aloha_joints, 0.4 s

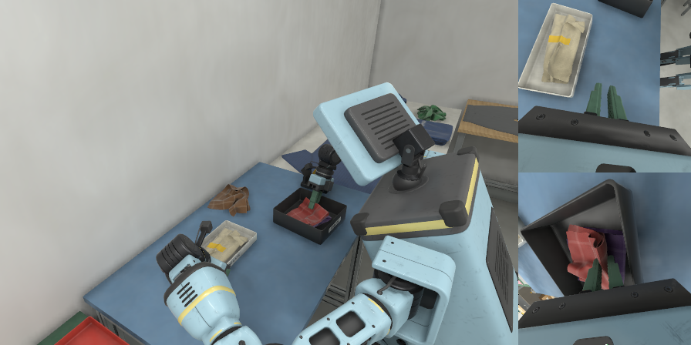R joints 121 60 -92 121 99 -64 68, 456 -184 41, 7 43 -90, -15 -89 -43, 12. L joints 119 74 -77 97 128 -85 -65, 480 341 140, -1 -64 -77, -100 0 0, 13. Torso joints 363. Base. Camera 37 838 821, 47 -72 -50, -84 -54 -1
[2.071, 1.291, -1.342, 1.690, 2.227, -1.484, -1.134, 0.11, 2.116, 1.050, -1.612, 2.107, 1.729, -1.124, 1.183, 0.11, 0.363, 0.000, 0.000, 0.000]

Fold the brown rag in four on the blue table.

[2.071, 1.291, -1.342, 1.690, 2.227, -1.484, -1.134, 0.11, 2.119, 1.056, -1.607, 2.108, 1.735, -1.130, 1.179, 0.17, 0.363, 0.000, 0.000, 0.000]
